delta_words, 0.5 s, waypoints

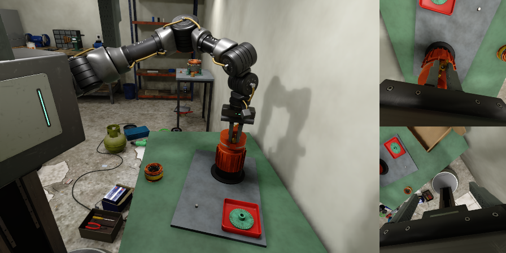R -119 18 216, 0 100 0, -39 0 -92, 110. L 178 369 646, 0 100 0, -98 0 21, 16. Base. Camera 1372, 2 45 89, 100 -4 0

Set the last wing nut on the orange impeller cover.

R right 0 L left 1 down 1 away 1 open 10
